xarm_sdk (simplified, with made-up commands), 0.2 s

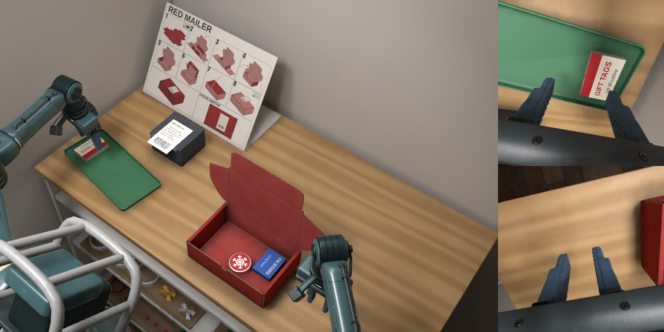R 483 -256 922, -1 0 -100, -3 100 0, 29. L 525 549 870, 13 -2 -99, 9 100 0, 65. Base. Camera -123 -514 2141, 51 39 -76, 62 -78 1
right.set_servo_cartesian([482.7, -255.6, 921.8, -179.9, -0.4, -178.3])
right.set_gripper_position(226)
left.set_servo_cartesian([525.4, 549.5, 869.8, -179.8, 7.4, 174.7])
left.set_gripper_position(504)
base.move(0.0, 0.0, 0.0)

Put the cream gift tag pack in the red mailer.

right.set_servo_cartesian([482.8, -255.8, 921.6, -179.9, -0.4, -178.3])
left.set_servo_cartesian([528.0, 578.3, 866.7, -180.2, 7.8, 174.6])
